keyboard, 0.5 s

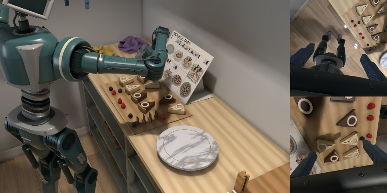R 34 736 1342, -24 97 8, -88 -18 -44, 110. L -333 408 1381, 0 100 0, 90 0 -43, 110. Base. Camera 928, 0 57 82, 100 0 0

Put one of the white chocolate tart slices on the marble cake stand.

R> a8 f11 w34 k4 e5 l8
